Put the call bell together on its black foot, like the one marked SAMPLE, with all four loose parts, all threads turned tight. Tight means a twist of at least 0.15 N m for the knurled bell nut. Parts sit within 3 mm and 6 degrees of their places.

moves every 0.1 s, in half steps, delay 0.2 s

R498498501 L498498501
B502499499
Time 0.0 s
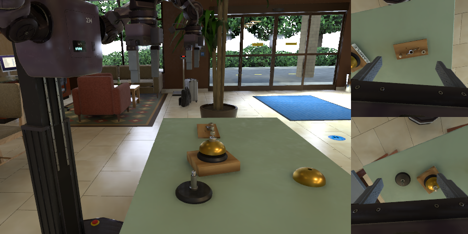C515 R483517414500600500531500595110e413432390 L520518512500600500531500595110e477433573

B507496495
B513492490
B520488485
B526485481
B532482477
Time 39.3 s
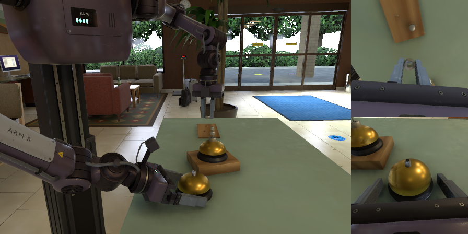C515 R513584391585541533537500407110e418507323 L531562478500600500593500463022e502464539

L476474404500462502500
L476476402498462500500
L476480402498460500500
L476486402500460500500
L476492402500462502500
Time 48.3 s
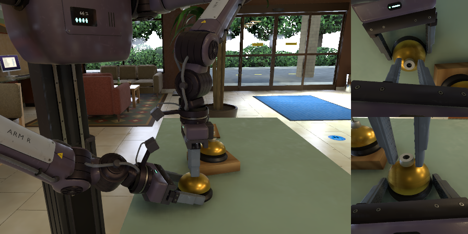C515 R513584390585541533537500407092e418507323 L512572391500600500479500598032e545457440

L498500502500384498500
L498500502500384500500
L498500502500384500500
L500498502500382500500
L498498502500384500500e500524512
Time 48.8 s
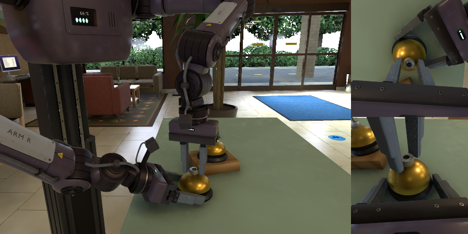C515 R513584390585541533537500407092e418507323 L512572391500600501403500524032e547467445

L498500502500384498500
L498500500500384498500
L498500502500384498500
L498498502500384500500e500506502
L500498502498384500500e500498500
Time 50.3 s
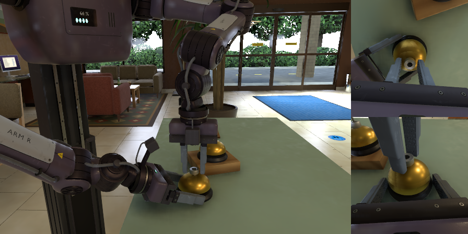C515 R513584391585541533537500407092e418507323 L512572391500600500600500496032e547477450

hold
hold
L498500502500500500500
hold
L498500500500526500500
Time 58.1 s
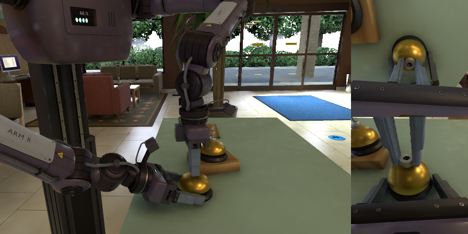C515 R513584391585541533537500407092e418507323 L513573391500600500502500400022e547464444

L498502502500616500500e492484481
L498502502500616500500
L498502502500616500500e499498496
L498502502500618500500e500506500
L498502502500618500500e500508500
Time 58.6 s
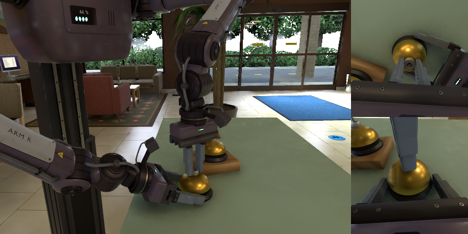C515 R513584391585541533537500407092e418506323 L513573391500600500411500454022e545457440

L498502502500616500500e499502496
L498502502500616500500e499502496
L498502502500616500500e502506502
L498502502500616500500e500508500
L498502502500618500500e497500494
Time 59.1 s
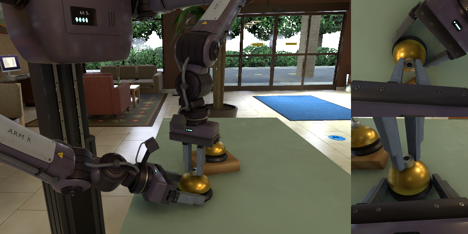C515 R513584391585541533537500407092e418507323 L513573391500600500420500560022e545458439

L498502502500618500500
L498502502500608500510
L498500502500566500500
L498500502500524500500
hold
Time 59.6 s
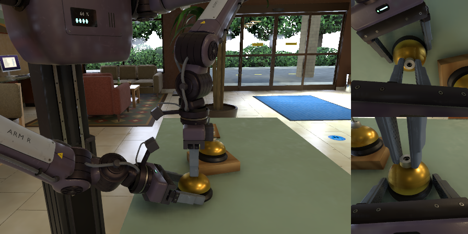C515 R513584391585541533537500407092e418507323 L513573391500600500516500599022e544455438

hold
hold
hold
hold
L498498502500450500500
L498498502500400500500
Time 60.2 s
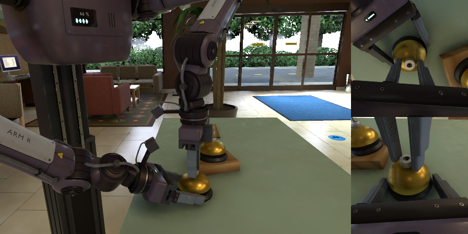C515 R513584391585541533537500407092e418507323 L512573391500600500527500596032e543454437

L500498502500384500500
L500498502500384500500
L500500502500384500500
L498500502500384500500
L498498502500384498500
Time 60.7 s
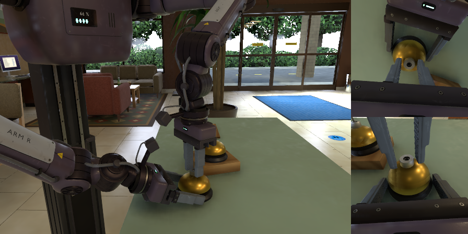C515 R513584391585541533537500407092e418507323 L512573391500600500439500579032e546461442

L498498500500384498500
L500500500500384500500e500528512
L500500502500384500500
L498500502500384500500
L498500502500382500500
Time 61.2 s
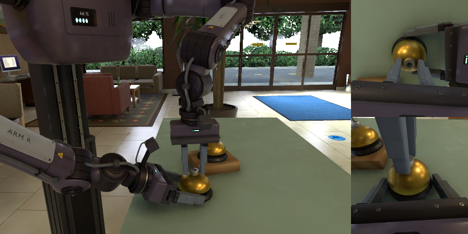C515 R513584391585541533537500407092e418507323 L513573391500600501402500480032e547470446

L498498502500384498500e499522510
L498498502500384498500
L498498502500384498500e500504500
L498500502500384500500
L500498500498384500500e500496498
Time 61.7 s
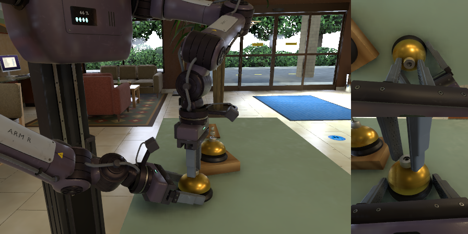C515 R513584391585541533537500407092e418507323 L512573391500600500476500403032e547477450

L500500502500382500500e500496498
L498498502500384500500e499494494
L496500501500384500500e499500496
L498498500500382500500e498504498
L500500502500382500500e500502500
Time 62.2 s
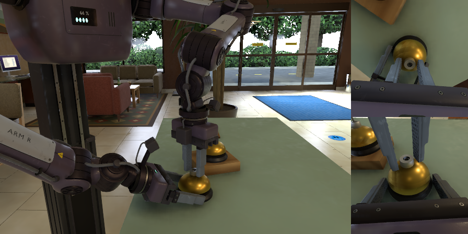C515 R513584391585541533537500407092e418507323 L512573391500600500576500435032e547477450

L500498502500384500500e500498498
L498498502500392500468e500494496
L498498502500434500500
L498498502500478500500
hold
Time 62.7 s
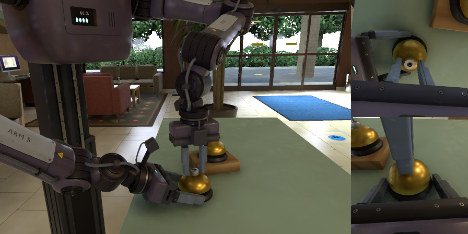C515 R513584391585541533537500407092e418507323 L512573391500600500594500533032e547476449

hold
L498500502
L498500502500508500500
L498502502500550500500
L498502502500594500500e501478488
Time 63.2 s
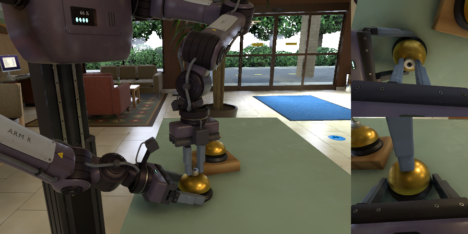C515 R513584391585541533537500407092e418507323 L513573391500600500593500536022e547476450

L498502502500612500500
L498502502500616500500
L498502502500618500500e498470482
L498502502500618500500
L498502502500618500500
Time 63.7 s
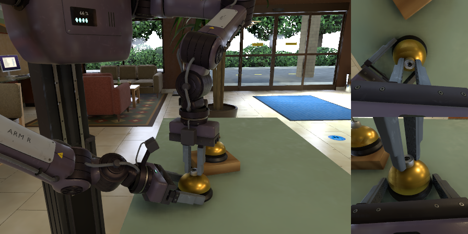C515 R513584391585541533537500407092e418507323 L513573391500600500591500458022e547471447

L498502502500618500500e495470479
L498502502500618500500
L498502502500616500500
L498502502498616500500e492468481
L498502502498618500500e494482485
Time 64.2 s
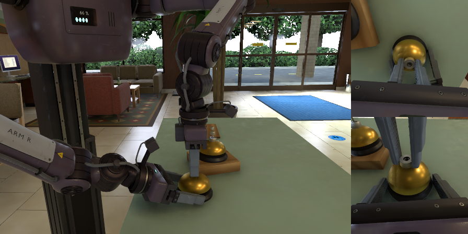C515 R513584391585541533537500407092e418507323 L512573391500600500491500400022e546463442

L498502502500618500500e495494489
L498502502500618500500e499502496
L498502500500618500500e499504496
L498502500500618500500e499502496
L498502500500616500500e502508502
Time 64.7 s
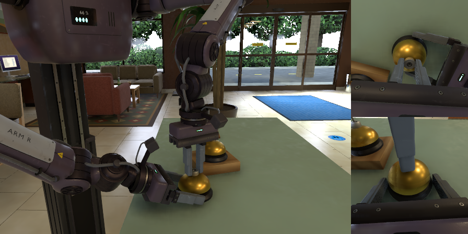C515 R513584391585541533537500407092e418507323 L513573391500600500407500465022e545458440

L498502500500616500500e502506502
L498502500500618500500e499502496
L498502500500618502500e499502496
L498502502500618502500e500498500
L496502501500616500500e502504502
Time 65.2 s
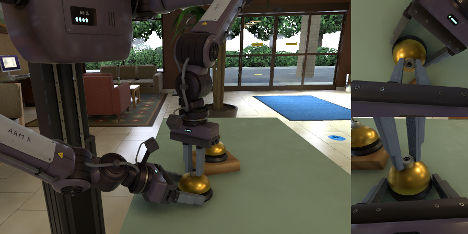C515 R513584391585541533537500407092e418507323 L513573391500600501427500569022e545458439

L496502501500616500500
L498502502500608500510
L498502502500568500500
L498500502500524500500
hold
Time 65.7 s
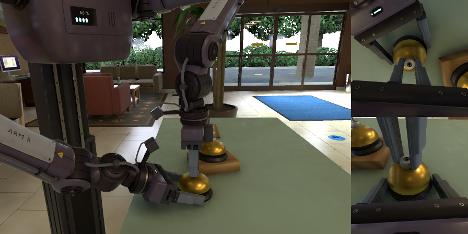C515 R512584391585541533537500407092e418507323 L513573391501600500522500598022e544456438

hold
hold
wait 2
L498498502500454500500
L498498502500408500500
L500498502500394500500
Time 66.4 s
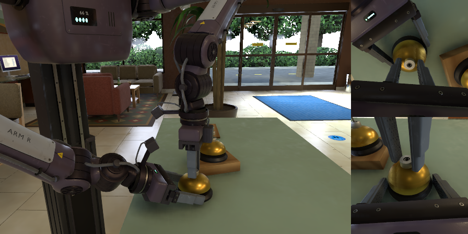C515 R512584391585541533537500407092e418507323 L512573391500600500526500597032e544455437

L500498502500394500500
L500500502500394500500
L498500502500392500500
L498498502500392498500
L498498502500394498500
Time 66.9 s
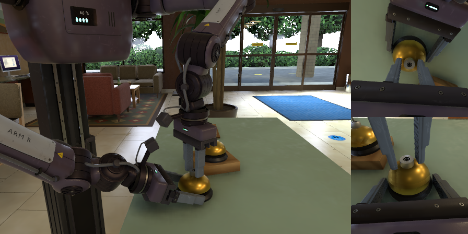C515 R513584391585541533537500407092e418507323 L512573391500600501445499583032e546463443

L500500502498394500500
L498500502498392500500
L498498502500392500500e499522508
L498498500500392500500
L498500500500394500500
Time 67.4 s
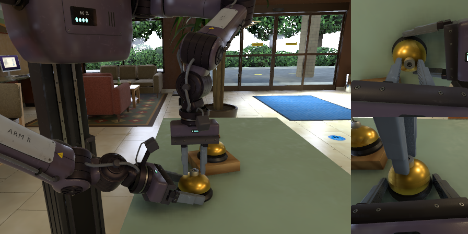C515 R513584391585541533536500407092e418507323 L512573391500600500401500485032e547472448

L500500502500394500500
L500500502500392498500e498516504
L498500502500392498500e499498494
L498498502500394500500
L498498502500394500500e500496498
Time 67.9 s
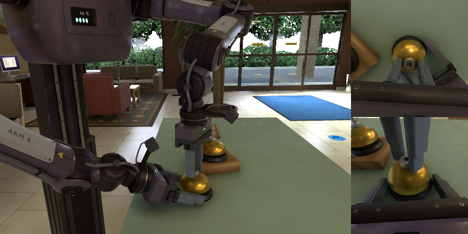C515 R513584391585541533537500407092e418507323 L513573391500600500453500412032e547478450

L500500502500392500500
L498498500500392500500e500496496
L498498502500392500500e500496496
L498498502500394500500e498502498
L498500504500392500500e500498498
